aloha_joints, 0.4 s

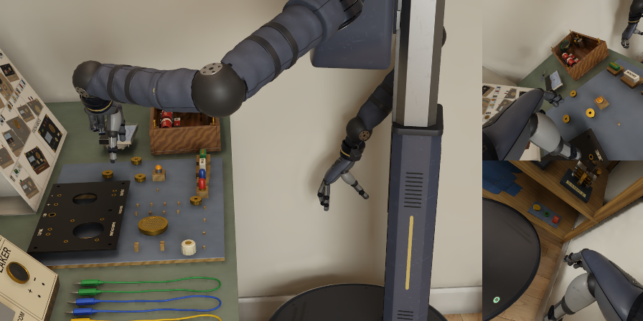R joints -44 21 -14 86 -5 -22 25, 70 -264 533, -33 -3 -94, 94 7 -33, 96, tips 15 -12 123, 21 106 124, 4 106 125, -13 107 122, -28 104 102. L joints 60 60 -68 88 107 -63 -60, 527 277 929, 0 -1 -100, -23 97 0, 90, tips 15 6 124, 24 -99 125, 6 -99 125, -10 -40 66, -22 -40 59. Torso joints 744. Base. Camera -96 1771 1658, 20 -88 -44, -98 -21 -4
[1.043, 1.040, -1.192, 1.530, 1.871, -1.099, -1.045, 0.94, 0.015, 0.006, 0.124, 0.024, -0.099, 0.125, 0.006, -0.099, 0.125, -0.010, -0.040, 0.066, -0.022, -0.040, 0.059, -0.763, 0.365, -0.252, 1.496, -0.081, -0.384, 0.436, 1.00, 0.015, -0.012, 0.123, 0.021, 0.106, 0.124, 0.004, 0.106, 0.125, -0.013, 0.107, 0.122, -0.028, 0.104, 0.102, 0.744, 0.000, 0.000, 0.000]

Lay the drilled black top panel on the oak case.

[0.986, 1.124, -1.118, 1.345, 1.956, -1.140, -1.202, 0.94, 0.015, 0.005, 0.124, 0.024, -0.099, 0.126, 0.006, -0.099, 0.125, -0.010, -0.040, 0.066, -0.022, -0.040, 0.059, -0.763, 0.365, -0.252, 1.496, -0.080, -0.385, 0.436, 1.00, 0.015, -0.012, 0.123, 0.021, 0.106, 0.124, 0.004, 0.106, 0.125, -0.013, 0.107, 0.122, -0.028, 0.104, 0.102, 0.744, 0.000, 0.000, 0.000]
